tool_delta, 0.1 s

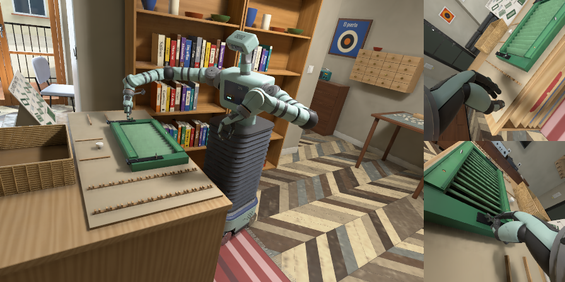R -429 533 1427, 0 100 0, 0 0 -100, 0, tips 27 66 79, 27 94 101, 5 34 54. L 114 410 983, 0 100 0, 94 0 35, 12, tips 12 -27 104, 20 -51 105, 6 -52 105. Base. Camera 600, 5 40 91, 99 -13 0

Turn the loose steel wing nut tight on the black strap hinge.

R499483500500500501500t500500501i498500500m500500500 L500500500500500500499t500500500i500500500m500500500 B500500500
